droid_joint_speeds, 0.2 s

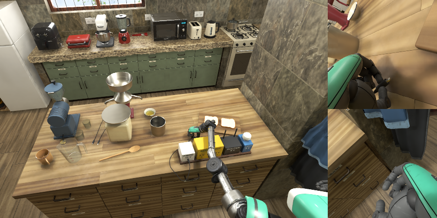R joints -11 102 23 135 96 -46 97, 421 -153 124, -5 78 -62, 82 -32 -47, 10, tips 17 29 106, 17 65 108, 7 44 74, -10 40 66, -21 39 59. L joints 81 37 -47 30 16 -84 53, 604 592 11, -25 9 -96, -33 -94 0, 0, tips 18 -37 105, 19 -57 107, 6 -44 71, -9 -40 63, -21 -39 57. Torso joints 234. Base. Camera -351 436 1170, 69 28 -67, 37 -93 -1

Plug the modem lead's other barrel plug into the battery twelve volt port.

[-0.02, 0.04, 0.01, 0.00, 0.01, 0.03, 0.02, 0.89, 0.000, 0.000, 0.000, 0.000, 0.000, 0.000, 0.000, 0.000, 0.000, 0.000, 0.000, 0.000, 0.000, 0.000, 0.000, -0.17, 0.55, 0.19, 0.48, 0.18, 0.02, -0.39, 1.00, -0.003, 0.036, 0.026, -0.008, -0.025, 0.031, 0.000, 0.000, -0.006, 0.000, 0.002, -0.006, 0.000, -0.005, -0.009, 0.000, 0.000, 0.000, 0.00]
